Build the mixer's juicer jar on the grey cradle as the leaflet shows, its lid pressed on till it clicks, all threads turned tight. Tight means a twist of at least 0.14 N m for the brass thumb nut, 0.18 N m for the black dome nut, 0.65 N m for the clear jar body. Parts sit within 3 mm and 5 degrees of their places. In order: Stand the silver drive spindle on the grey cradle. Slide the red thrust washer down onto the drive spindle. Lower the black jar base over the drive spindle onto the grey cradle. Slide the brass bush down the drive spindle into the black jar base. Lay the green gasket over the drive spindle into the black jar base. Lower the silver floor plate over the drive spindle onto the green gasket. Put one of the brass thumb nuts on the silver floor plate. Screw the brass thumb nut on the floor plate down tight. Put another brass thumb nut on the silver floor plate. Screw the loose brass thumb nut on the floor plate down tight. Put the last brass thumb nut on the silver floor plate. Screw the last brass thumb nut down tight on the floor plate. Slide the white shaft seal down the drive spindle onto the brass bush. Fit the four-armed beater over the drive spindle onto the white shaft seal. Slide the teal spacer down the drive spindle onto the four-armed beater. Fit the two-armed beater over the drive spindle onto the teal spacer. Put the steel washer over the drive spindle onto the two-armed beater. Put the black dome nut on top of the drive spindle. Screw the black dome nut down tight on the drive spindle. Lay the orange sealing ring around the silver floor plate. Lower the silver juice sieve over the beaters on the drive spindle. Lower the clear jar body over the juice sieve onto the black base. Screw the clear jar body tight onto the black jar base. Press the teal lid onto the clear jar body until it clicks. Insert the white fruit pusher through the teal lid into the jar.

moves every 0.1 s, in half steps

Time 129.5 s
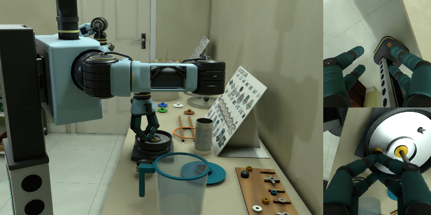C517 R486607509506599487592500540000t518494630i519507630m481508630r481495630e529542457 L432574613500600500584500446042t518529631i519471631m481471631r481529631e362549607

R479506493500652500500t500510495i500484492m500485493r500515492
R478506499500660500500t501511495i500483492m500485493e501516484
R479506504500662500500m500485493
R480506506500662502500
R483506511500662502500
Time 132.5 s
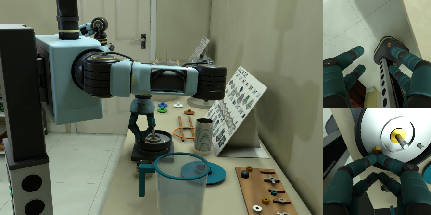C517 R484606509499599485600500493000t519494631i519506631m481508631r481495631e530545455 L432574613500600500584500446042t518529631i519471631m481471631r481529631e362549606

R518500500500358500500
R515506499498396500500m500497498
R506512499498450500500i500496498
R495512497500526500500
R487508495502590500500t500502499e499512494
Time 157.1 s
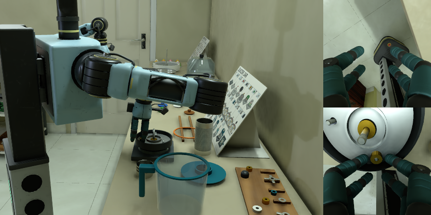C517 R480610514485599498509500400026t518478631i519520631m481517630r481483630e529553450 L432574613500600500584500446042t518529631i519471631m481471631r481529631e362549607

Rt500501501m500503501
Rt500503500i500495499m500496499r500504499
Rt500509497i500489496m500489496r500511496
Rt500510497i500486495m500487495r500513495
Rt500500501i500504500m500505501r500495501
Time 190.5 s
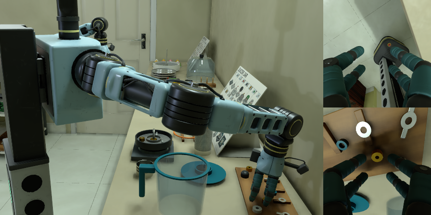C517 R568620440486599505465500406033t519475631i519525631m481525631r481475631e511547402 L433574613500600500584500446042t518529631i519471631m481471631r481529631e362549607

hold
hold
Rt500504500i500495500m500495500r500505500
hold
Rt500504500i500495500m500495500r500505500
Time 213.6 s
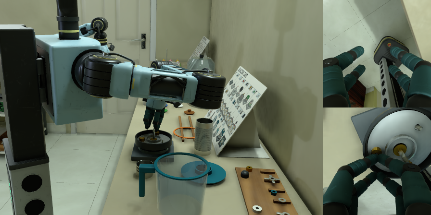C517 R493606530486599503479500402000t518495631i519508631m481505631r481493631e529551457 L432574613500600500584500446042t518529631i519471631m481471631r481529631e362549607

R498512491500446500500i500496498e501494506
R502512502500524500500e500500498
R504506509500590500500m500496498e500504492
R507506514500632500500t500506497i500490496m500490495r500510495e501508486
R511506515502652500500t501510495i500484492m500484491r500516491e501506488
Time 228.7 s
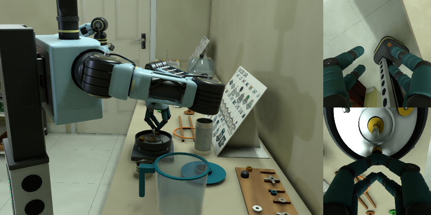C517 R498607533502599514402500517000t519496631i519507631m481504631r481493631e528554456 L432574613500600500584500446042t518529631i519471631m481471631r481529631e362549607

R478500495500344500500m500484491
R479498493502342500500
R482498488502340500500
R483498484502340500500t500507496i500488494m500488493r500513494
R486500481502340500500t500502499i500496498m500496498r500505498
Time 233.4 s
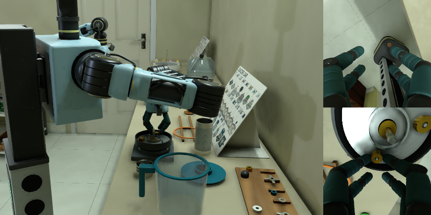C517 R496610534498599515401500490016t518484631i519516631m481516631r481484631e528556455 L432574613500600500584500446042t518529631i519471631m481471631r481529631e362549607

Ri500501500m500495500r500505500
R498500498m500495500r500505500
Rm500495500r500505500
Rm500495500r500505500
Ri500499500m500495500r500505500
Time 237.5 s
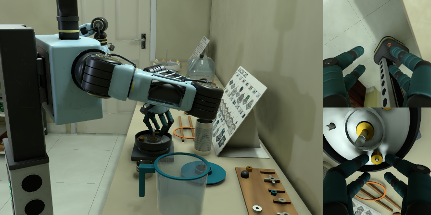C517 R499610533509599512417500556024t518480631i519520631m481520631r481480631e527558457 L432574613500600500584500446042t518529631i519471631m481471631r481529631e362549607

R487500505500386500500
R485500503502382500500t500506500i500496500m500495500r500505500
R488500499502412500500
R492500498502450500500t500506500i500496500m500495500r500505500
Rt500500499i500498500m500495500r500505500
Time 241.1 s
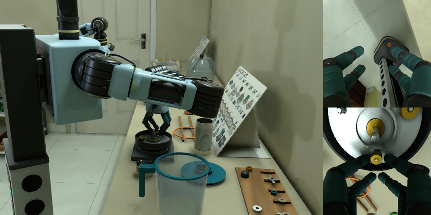C517 R498610533504599514404500529021t518481630i519518631m481509631r481491630e528557456 L432574613500600500584500446042t518529631i519471631m481471631r481529631e362549607

Rt500498500i500501500
Rt500502500m500505500r500495500
hold
Rt500502501
hold
hold
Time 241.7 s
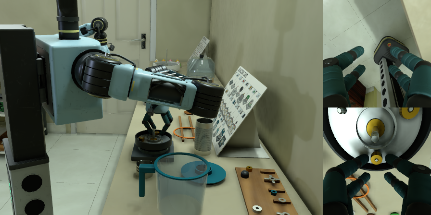C517 R498610533504599514404500529025t518480631i519521631m481520631r481480631e528557456 L432574613500600500584500446042t518529631i519471631m481471631r481529631e362549607

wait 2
R498500500502488500500i500499500m500499500r500501500
R498500502502474500500
R498500502500464500500
R496500499500462500500t501501499
R496500499500472500500
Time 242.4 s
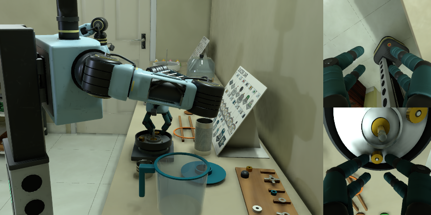C517 R498610534502599514401500513023t518480631i519520630m481520631r481480631e528556456 L432574613500600500584500446042t518529631i519471631m481471631r481529631e362549607

hold
hold
Rt499504501i500496501m500496501r500504501
hold
Ri500496500m500496500r500504500
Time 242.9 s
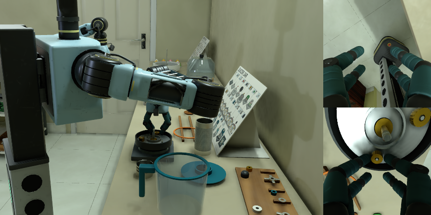C517 R497610534501599515400500506018t519483631i519518631m481517631r481483631e528556456 L432574613500600500584500446042t518529631i519471631m481471631r481529631e362549607

Rt500499500i500495500m500494500r500505500
Ri500499500m500494500r500506500
hold
Rm500494500r500505500
Rt500501500m500494500r500506500
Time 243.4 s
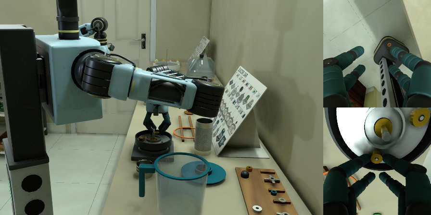C517 R497610534501599515400500506018t519482631i519516631m481510631r481490631e528556456 L432574613500600500584500446042t518529631i519471631m481471631r481529631e362549607

Rm500494500r500506500
Rt500504499i500494498m500495498r500505498
Rt500511496i500482493m500485492r500514492
Rt500518492i500472486m500476484r500524484
Rt500519490i500470483m500473481r500526482
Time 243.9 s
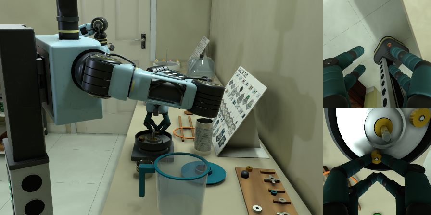C517 R497610534501599515400500506011t518486630i519513630m481504630r481496630e528556456 L432574613500600500584500446042t518529631i519471631m481471631r481529631e362549607

R501498496500510500500t500519491i500472484r500525483
R501498496500520500500t500518492m500475483
R503498497500532500500
R503498497502538500500m500474483
R503500495502540500500
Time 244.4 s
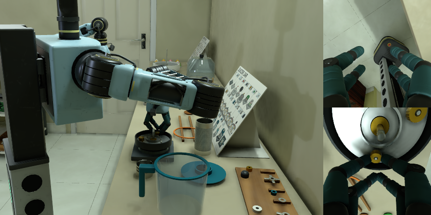C517 R498610534503599515403500522013t518484631i519513630m481505630r481495630e528557456 L432574613500600500584500446042t518529631i519471631m481471631r481529631e362549606

R503500495500540500500
R501500494500534500500
R499500494500528500500
R497500493500518500500
hold
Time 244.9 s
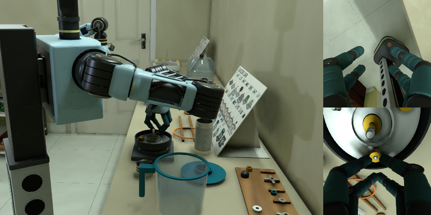C517 R499610534506599514409500541009t517485630i519510630m481504630r481496629e528558456 L432574613500600500584500446042t518529631i519471631m481471631r481529631e362549606

hold
hold
Ri500477487r500524485
Rr500522486
R498500491
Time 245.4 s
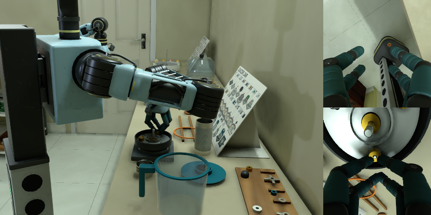C517 R499610534506599514409500542003t517488629i519507628m481506631r481499627e528558457 L432574613500600500584500446042t518529631i519471631m481471631r481529631e362549606

R499500494i500478487m500472481
R499500496
R498496498
R499490496e501490506
R499482496e503484503
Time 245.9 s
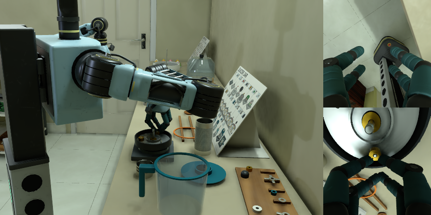C517 R499609534506599514409500542005t518487630i519509629m481508632r481499627e528557457 L432574613500600500584500446042t518529631i519471631m481471631r481529631e362549606

R497480493t501510496i500485493m500480490r500513493
R496486491t500502500i500497499m500496499r500502499
R494494489t500493502i500508503m500503501r500497501
Rt500491502i500510503m500505500r500495501
Rt500487502i500514503m500509499r500487502
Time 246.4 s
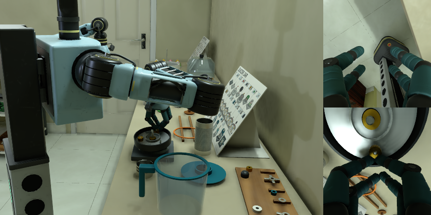C517 R499607534506599514409500543004t517487629i519507628m481511633r481497628e528555457 L432574613500600500584500446042t518529631i519471631m481471631r481529631e362549607

Rt501486502i500518503m500510498r500486502
R497500493t501489501i500516502r500487502
Rt501497501i500507501r500491502
Rt500503501i500501501m500502500r500494502
Rt500505500
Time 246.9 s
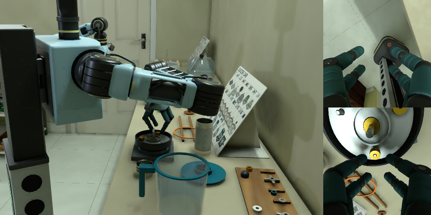C517 R499607533506599513409500542028t518477631i519522631m481520631r481482631e528555457 L432574613500600500584500446042t518529631i519471631m481471631r481529631e362549607

Ri500498500
hold
hold
R503498497
R505496497500496500500
R503496497500480500500
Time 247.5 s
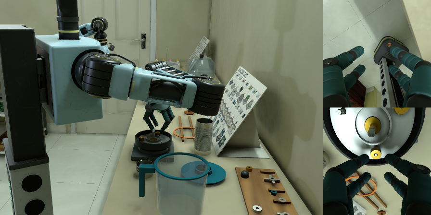C517 R499607533506599513409500541024t518480631i519520631m481521631r481481631e528555456 L432574613500600500584500446042t518529631i519471631m481471631r481529631e362549607

R498498498500462500500
R496510499500464500500
R497520497
R498522498
R498516498t500505500i500495500m500494500r500505500
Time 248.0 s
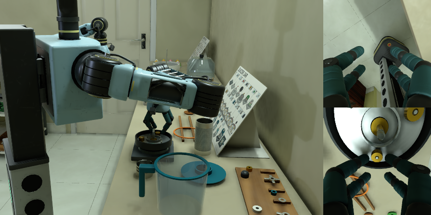C517 R499609533503599514403500525024t518480631i519520631m481521631r481481631e528556456 L432574613500600500584500446042t518529631i519471631m481471631r481529631e362549607

hold
R498504498m500494500r500505500
Rt500499500i500495500m500494500r500505500
Rt500499500i500501500m500494500r500505500
Ri500501500m500494500r500505500
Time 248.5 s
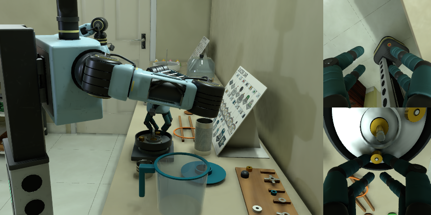C517 R499610533503599514403500525018t518482631i519517631m481511632r481488631e528556456 L432574613500600500584500446042t518529631i519471631m481471631r481529631e362549607

Rm500494500r500505500
Rm500494500r500505500
Rr500505500
Rt500505499i500493498m500493497r500506498
Rt500513495i500481492m500483490r500517491
Rt500519491i500472486m500473482r500526483
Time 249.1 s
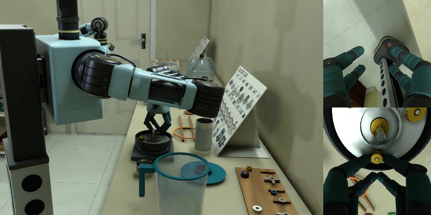C517 R499610533504599514403500525015t518484631i519515631m481505631r481494631e528556456 L432574613500600500584500446042t518529631i519471631m481471631r481529631e362549607

Rt500520491i500471484m500472481r500528481
R501498496500510500500r500527482
R501498496500522498500
R503498495500532498500
R503498495500538500500
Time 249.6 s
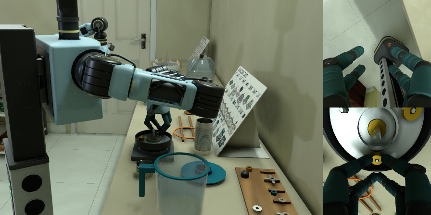C517 R499610533505599514406500533010t518487630i519513630m481504630r481495630e528557456 L432574613500600500584500446042t518529631i519471631m481471631r481529631e362549607

R505498495502540500500t500514494i500476488m500477485r500523486
R505498497502540500500t500516493i500474487m500475484r500525484
R505498497500534500500t501517492i500473485m500473482r500527482
R502500498500528500500
R500500498i500471484
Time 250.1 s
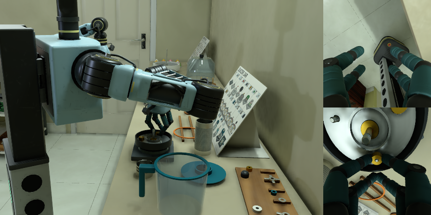C517 R500610532508599512418500557012t519485630i519514630m481504630r481494630e528558456 L432574613500600500584500446042t518529631i519471631m481471631r481529631e362549607

hold
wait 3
Rt500509496i500485493m500485492r500514492
Rt500501500i500501500m500501500r500501500
Rt500498500i500502500m500502500r500498500
Rt500497500i500504500m500504500r500496500
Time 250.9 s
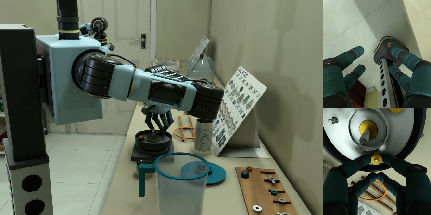C517 R500610532509599512419500559017t518483631i519516631m481507631r481492631e528558456 L432574613500600500584500446042t518529631i519471631m481471631r481529631e362549607

Rt500494500i500507500m500511500r500488500
Rt500493500m500513500r500488500
Rt500496500i500503500
Rt500501500
Rm500503500
hold
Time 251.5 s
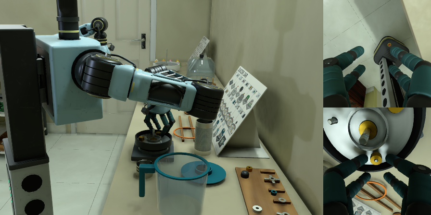C517 R500610532509599512419500559027t518478630i519521631m481519631r481480631e528558456 L432574613500600500584500446042t518529631i519471631m481471631r481529631e362549607

hold
R500498500500478500500t500499500i500501500m500499500
R499498504500456500500t500502500i500495499m500494499r500506499
R495498503500438500500t500499500i500500501m500499500r500501500
R493500503500434500500t500504499i500493498m500493498r500507498
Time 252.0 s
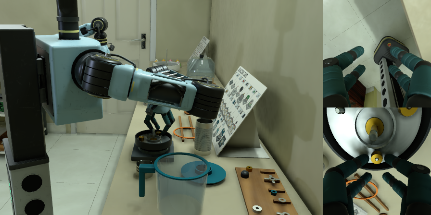C517 R500610533506599513408500538024t518479630i519520631m481517631r481482631e528557456 L432574613500600500584500446042t518529631i519471631m481471631r481529631e362549607

R494500501500450500500t500503501i500497501m500496501r500503501
Ri500496501r500503501
Rt500503501i500502501m500497501r500503501
Rt500505500m500495500r500504500
Rt500503500m500494500r500505500
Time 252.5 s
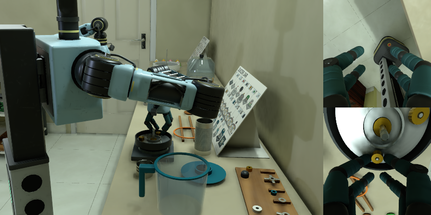C517 R499610534503599514403500522018t518484631i519519631m481511631r481488631e528557455 L432574613500600500584500446042t518529631i519471631m481471631r481529631e362549607

Rt500500499m500495500r500505500
Rt500499500m500495500r500505500
Rm500495500r500505500
Rt500502499i500496499m500496498r500503498
Rt500511496i500483494m500485492r500515492
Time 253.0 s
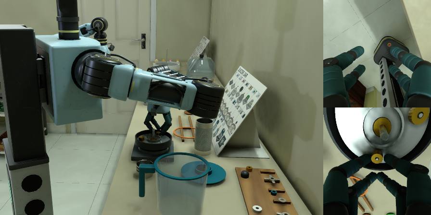C517 R499610534503599514403500522017t518484631i519517631m481506631r481493631e528557456 L432574613500600500584500446042t518529631i519471631m481471631r481529631e362549607

Rt500519491i500472487m500475483r500525484
Rt500522489i500469483m500471479r500529480
R501498496502510500500
R501498494502520500500r500528481
R501498494500528498500
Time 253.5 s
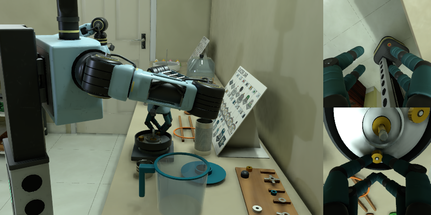C517 R500610533504599515404500528012t518486630i519514630m481504630r481495630e528557455 L432574613500600500584500446042t518529631i519471631m481471631r481529631e362549607

R501498494500532498500
R501498496500530500500e501494504
R501498496500526500500
hold
R497500495
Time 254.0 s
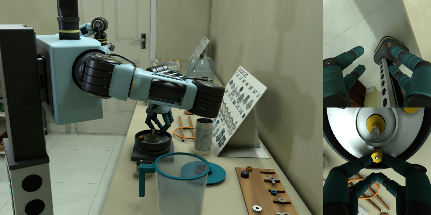C517 R501610533507599513410500544011t518486630i519514630m481504630r481495630e528556456 L432574613500600500584500446042t518529631i519471631m481471631r481529631e362549606

hold
hold
hold
Rt500510496i500485493m500484492r500515492
Rt500501500i500501500m500501500r500501500
Rt500498500i500502500m500502500r500498500
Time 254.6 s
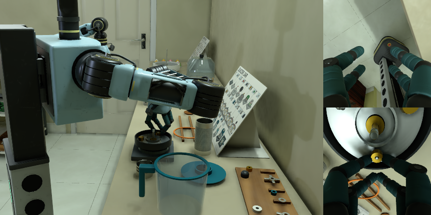C517 R501610533507599513411500545015t518485630i519515630m481506631r481493630e528556456 L432574613500600500584500446042t518529631i519471631m481471631r481529631e362549606

Rt500497500i500504500m500504500r500496500
Rt500497499i500504499m500503499r500496499
Ri500503500
Rt500499500i500499500r500498500
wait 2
Rt501501501i500500501m500508501r500493501
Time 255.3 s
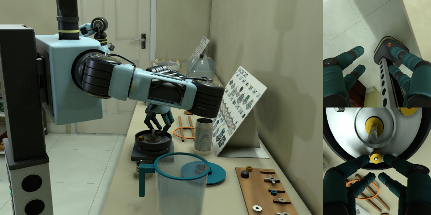C517 R500610533507599513411500545021t518481630i519518630m481509630r481489630e528556456 L432574613500600500584500446042t518529631i519471631m481471631r481529631e362549607

Ri500501501m500509501r500492501
Rt501500501i500502501m500508501
hold
hold
R499480496
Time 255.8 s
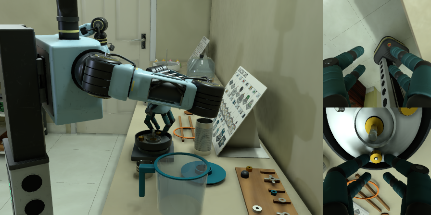C517 R500610533507599513411500545021t519481631i519519631m481518631r481481631e528556456 L432574613500600500584500446042t518529631i519471631m481471631r481529631e362549607

R501458496
R501428496
R505408495t500495500i500506500m500506500r500494500
R517404487500494500500t500494500
R536416475500488500500
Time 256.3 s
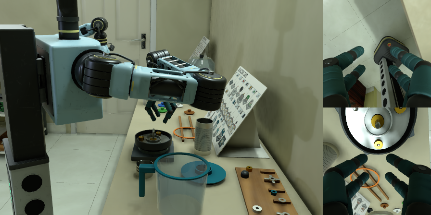C517 R502595532507599514410500543031t519476631i519523631m481523631r481477631e529551456 L432574613500600500584500446042t518529631i519471631m481471631r481529631e362549607

R564440458500480500500m500503500
R588464441500472500500
R609484429500466500500
R621494424500462500500
R625498420500460500500
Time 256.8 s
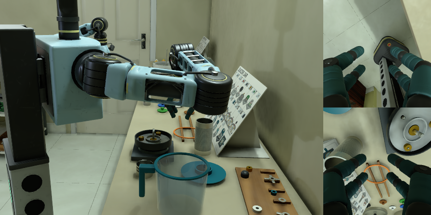C517 R521589520503599515403500523034t519475631i519525631m481525631r481475631e529548439 L432574613500600500584499446042t518529631i519471631m481471631r481529631e362549607

R626498418498460500500
R628500419498460498500
R628500419498460498500
R628500419500460498500
R628500419500458498500
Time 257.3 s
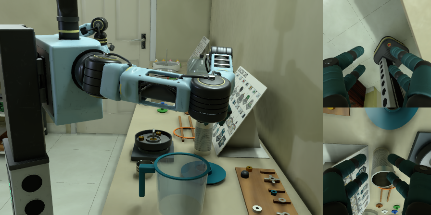C517 R547589504498599515400499495034t519475631i519525631m481525631r481475631e525547425 L432574613500600500584499446042t518529631i519471631m481471631r481529631e362549606

R625506420500460498500
R621516422498460498500
R606540433498466498500
R587566445498472498500
R559590462498482498500
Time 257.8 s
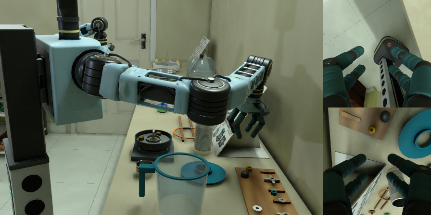C517 R569596491494599515404499471034t519475631i519525631m481525631r481475631e524548423 L433574613500600500584500446042t518529631i519471631m481471631r481529631e362549606

R536600477498488498500
R515592487
R505576495
R498554500
R498536502
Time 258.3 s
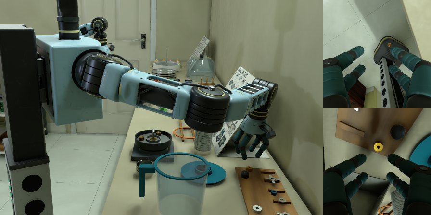C517 R573611489494599514406499467034t519475631i519525631m481525631r481475631e524553424 L432574613500600500584500446042t518529631i519471631m481471631r481529631e362549606

R498520500
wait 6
R498498500
hold
hold
R497512497e498498498
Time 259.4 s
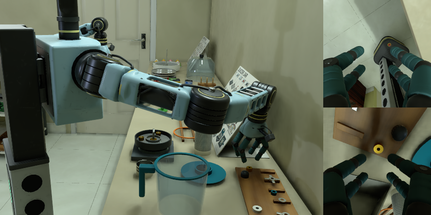C517 R573614489495599514406500467034t519475631i519525631m481525631r481475631e524554424 L432574613500600500584500446042t518529631i519471631m481471631r481529631e362549606

R495524495e498500498
R495534493
R495534495
R497528497
R498522500
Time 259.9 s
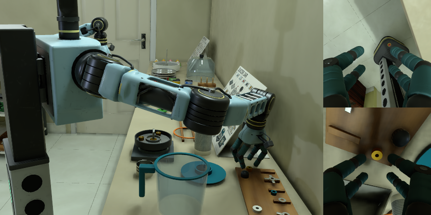C517 R572619488495599514406500467034t519475631i519525631m481525631r481475631e524555424 L433574613500600500584500446042t518529631i519471631m481471631r481529631e362549606

hold
R498506498
hold
Rt500505500i500495500m500495500r500505500
hold
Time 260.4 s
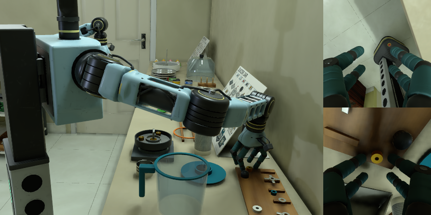C517 R572621488495599514406500467032t519476631i519524631m481524631r481476631e524556424 L432574613500600500584500446042t518529631i519471631m481471631r481529631e362549606

R498498500t500506500i500495500m500495500r500505500
Rt500506500i500495500m500495500r500505500
Rt500506500i500495500m500495500r500505500
Rt500506500i500495500m500495500r500505500
Rt500506500i500495500m500495500r500505500
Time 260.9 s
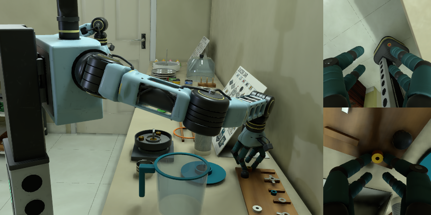C517 R572621488495599514406500467016t519485632i519517631m481517631r481484631e524555424 L432574613500600500584500446042t518529631i519471631m481471631r481529631e362549606

Rt500500499i500500499m500495500r500505500
Ri500500499m500495500r500505500
Rm500495500r500505500
Rm500495500r500505500
Rm500495500r500505500
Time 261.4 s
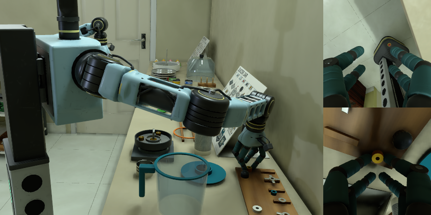C517 R572621488495599514406500467017t519484631i519518631m481510631r481491631e524556424 L432574613500600500584500446042t518529631i519471631m481471631r481529631e362549606

Rt500499500m500495500r500505500
Rt500501500i500497499m500498499r500502499
Rt500506498i500491497m500492496r500508496
Rt500510497i500485495m500486493r500514493
Rt500511496i500484494m500485492r500515492
